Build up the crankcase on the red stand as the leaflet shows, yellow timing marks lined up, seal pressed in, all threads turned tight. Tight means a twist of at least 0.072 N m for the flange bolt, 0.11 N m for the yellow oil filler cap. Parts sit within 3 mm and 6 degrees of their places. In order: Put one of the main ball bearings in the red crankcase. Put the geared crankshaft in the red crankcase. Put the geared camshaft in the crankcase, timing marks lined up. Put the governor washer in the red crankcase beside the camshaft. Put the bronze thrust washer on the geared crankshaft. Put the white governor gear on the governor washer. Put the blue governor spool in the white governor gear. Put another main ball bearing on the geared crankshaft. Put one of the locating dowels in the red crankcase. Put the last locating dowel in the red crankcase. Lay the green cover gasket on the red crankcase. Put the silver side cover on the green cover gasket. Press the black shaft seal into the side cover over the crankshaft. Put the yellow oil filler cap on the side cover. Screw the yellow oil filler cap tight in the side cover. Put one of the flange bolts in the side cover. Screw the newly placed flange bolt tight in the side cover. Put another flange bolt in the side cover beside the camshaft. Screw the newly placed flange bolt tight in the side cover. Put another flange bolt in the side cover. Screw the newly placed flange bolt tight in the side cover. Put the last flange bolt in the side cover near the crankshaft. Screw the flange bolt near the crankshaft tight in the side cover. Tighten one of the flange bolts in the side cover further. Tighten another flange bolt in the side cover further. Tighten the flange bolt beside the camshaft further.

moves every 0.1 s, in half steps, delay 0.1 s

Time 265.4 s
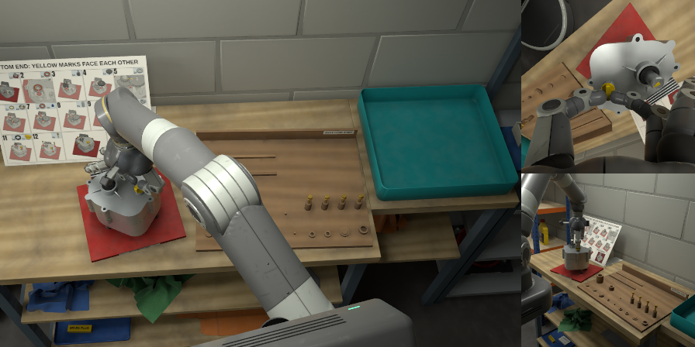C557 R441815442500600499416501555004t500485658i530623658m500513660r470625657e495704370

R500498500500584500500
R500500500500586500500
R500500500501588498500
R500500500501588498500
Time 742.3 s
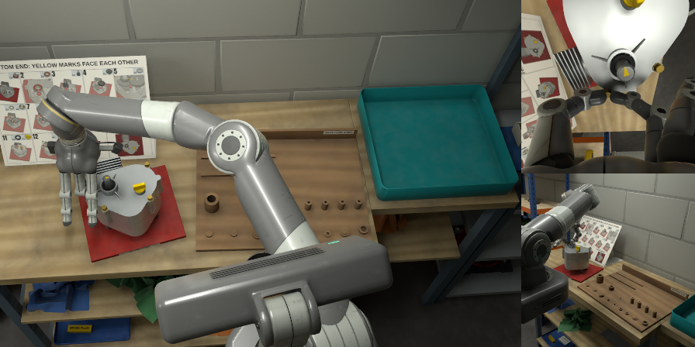C557 R410819447500600500498500400004t500485659i530623659m500513661r470621661e502736414

Rt500507495i500499500m500488493r500502499
R501502498500500500500t500512491i500496503m500479486r500498502
Rt500515489i500493506m500475482r500494505
R500500500i500494505m500475483r500492506
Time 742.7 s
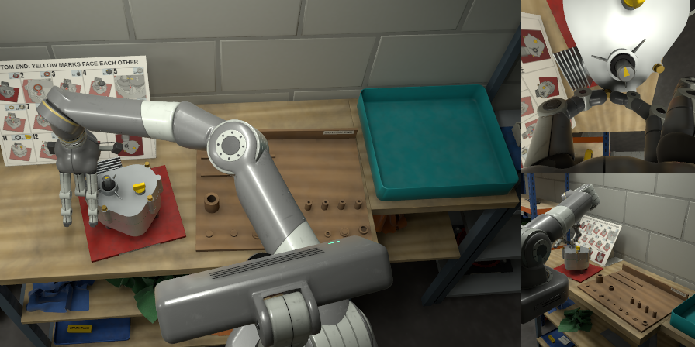C557 R410819447500600500499500400003t500486658i530616664m500512660r470620661e502736414

Rt500516489i500495503m500474483r500491506
Ri500496503r500493505
R500502500i500496503m500474482r500492505
R500508500500504500500i500495503r500492505
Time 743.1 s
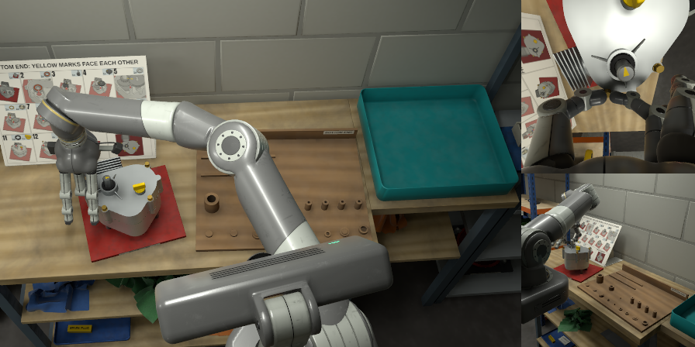C557 R410819447500600500499500400003t500486659i530611669m500512661r470610669e502736414

R500512500500512500500i500498501
R500512500500526500500r500495502
R500512500498538499500i500497502r500496502
R500512500498542499500r500496502
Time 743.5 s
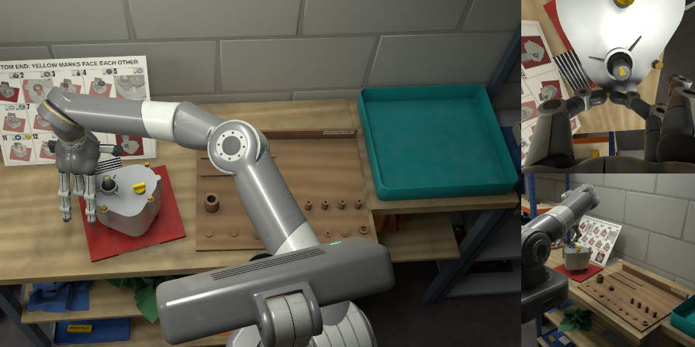C557 R410819447499600500484500401003t500486658i530607670m500512660r470601674e502736414

R500512500500542500500r500495502e501510504
R500512500500542500500i500499500r500497501
R500512500498542499500i500501499r500497501
R499512502499542498500i500500499r500498501
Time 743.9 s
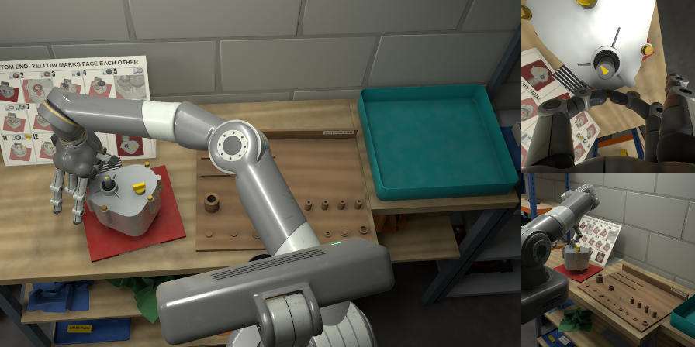C557 R410819447499600500454500411003t500486658i530603673m500512660r470596676e502736414

R499512502501542498500i500497501
R499512502500542500500i500495502
R501510502498536499500i500494503m500475483
R501510502498520499500i500494503m500474483
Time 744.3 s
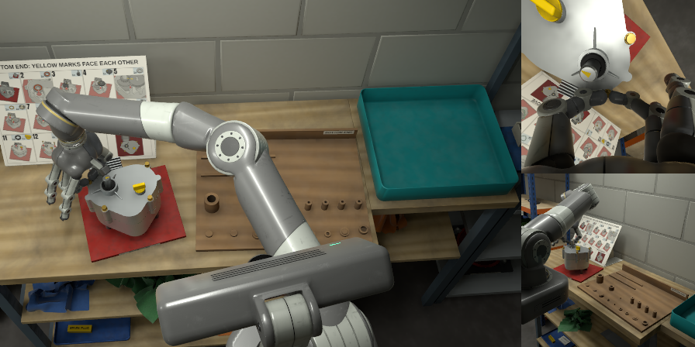C557 R410820447500600500429500430002t500486658i530600674m500511660r470595676e502736414

R501510502500506500500
hold
hold
R501506502t500511494m500482490
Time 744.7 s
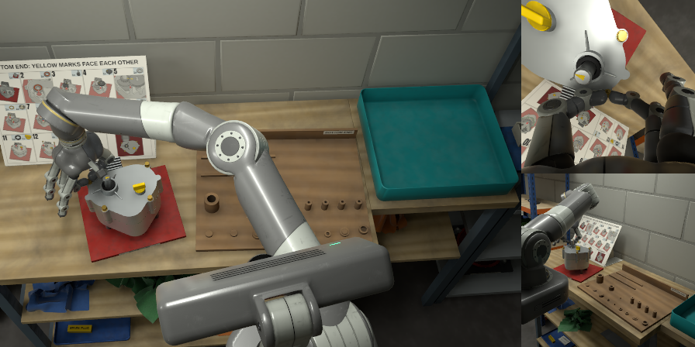C557 R410820447500600500425500434002t500486658i530595676m500512660r470594677e502735414

R501502502500496500500t500503499m500495498e501506504
R501500502500494500500t500499500i500501500m500501500e503504503
R501498502500492500500t500497500m500502500e502500501
Rt500496500m500504500e498502501
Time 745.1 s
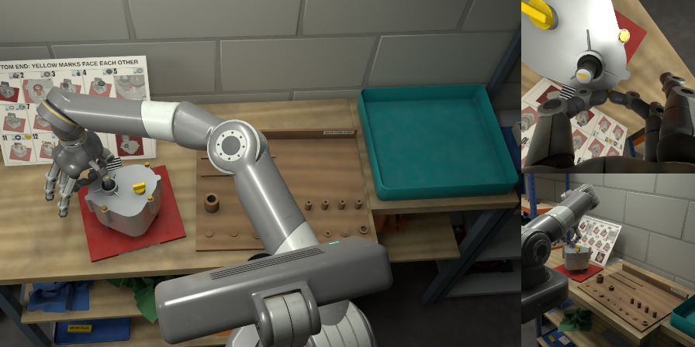C557 R410819447500600500428500431004t500485658i530596676m500513660r470594677e502736414

R500498500t500495500i500499500m500504500
Ri500508496r500509496
Rt500498500i500516491r500517491
Rt500506500i500527481m500495500r500528481
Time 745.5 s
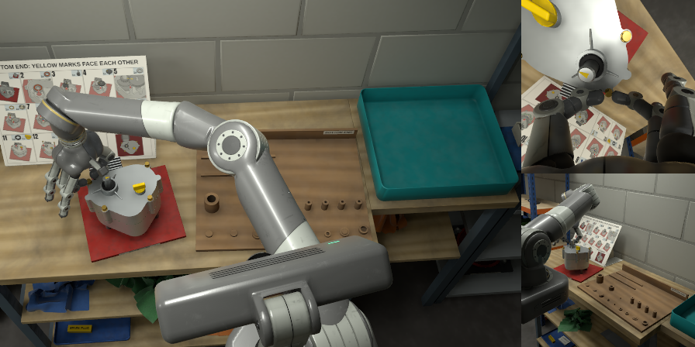C557 R410819447500600500428500430012t500481658i530604672m500516660r470603673e502736414

R500500500500498500500
R500502500500494500500m500495500
Rt500504500i500505496m500499500
Rt500502498i500501500m500494497r500501499
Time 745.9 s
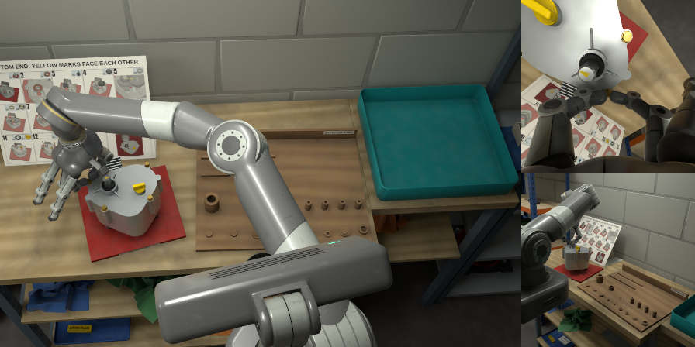C557 R410819447500600500430500428004t500486659i530624657m500513661r470624657e502736414

Rt500508494i500496503m500485491r500495505
Rt500513490i500493506m500476484r500493506
Rt500515489i500493506m500474482r500493506
Rt500516489i500492506m500474482r500490508
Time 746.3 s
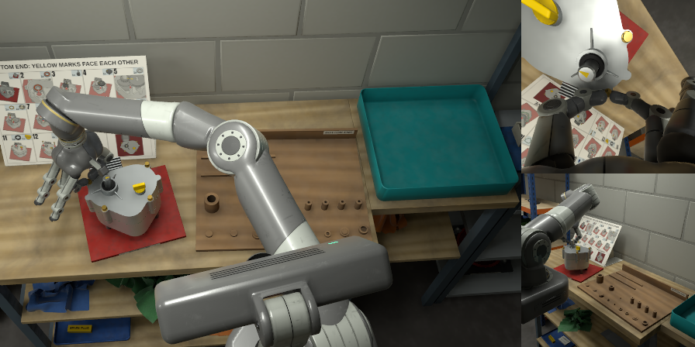C557 R410819447500600500430500428003t500486658i530619662m500512661r470616665e502736414

Ri500492506r500494504
Ri500492506m500473482r500496503
Ri500492505
R500506500500504500500i500492505r500496502
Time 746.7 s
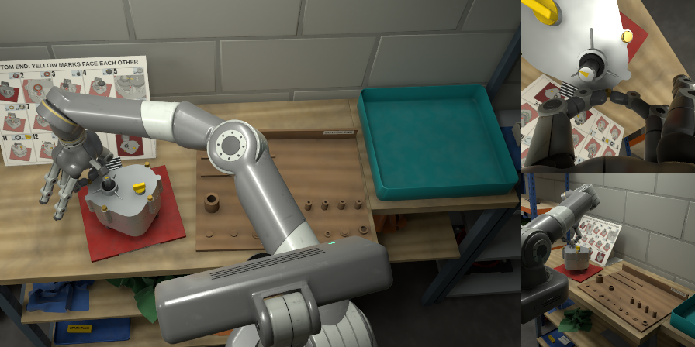C557 R410819447500600500430500428003t500486659i530609669m500512661r470610669e502736414

R502512501500510500500i500492505r500498501
R502512501498520499500i500492504r500499501
R502512501498530499500t500516490r500496502
R498510499500534500500m500480488r500496502
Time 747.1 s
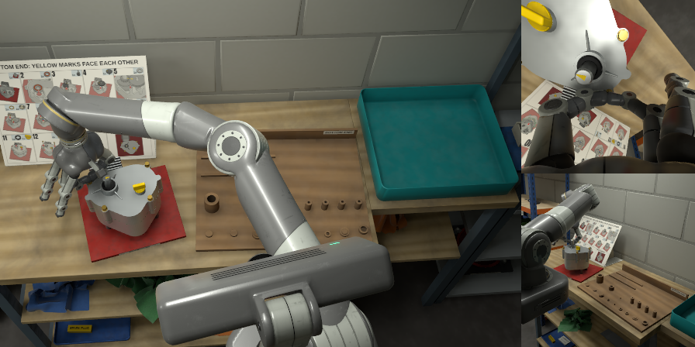C557 R410820447500600500420500440000t500489656i530599675m500505656r470606671e502736414

R499508498500536500500i500496502
R497510497500536500500r500496502
R496510499498534499500r500496502
R497510497499522498500r500496502
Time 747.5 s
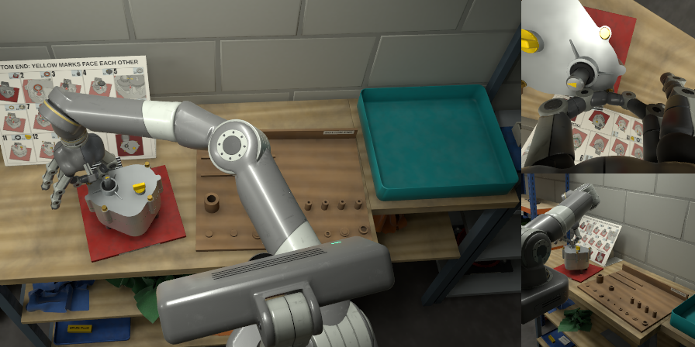C557 R410820447499600500407499463000t500489656i530595676m500505656r470601674e502736414

Ri500499500r500497501
R497510497500500500500r500497501
Rr500497501e501510504
Rr500497501
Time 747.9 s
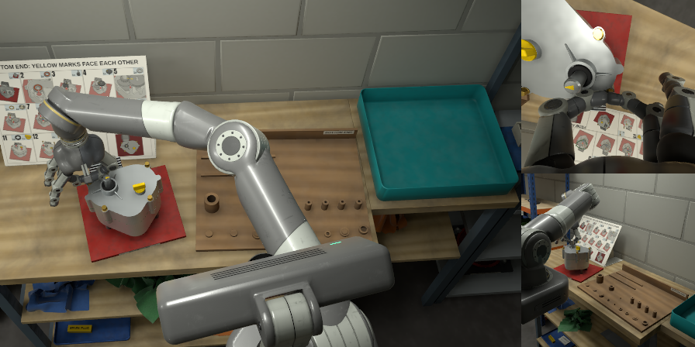C557 R410820447499600500406500466000t500488657i530594676m500505656r470597675e502736414

hold
Ri500501500
R497506497500498500500t500510494i500508496m500487492r500507497
R497502497498496499500t500500499i500519489m500501500r500517491
R497498497499492498500t500494501i500522487m500510503r500524485
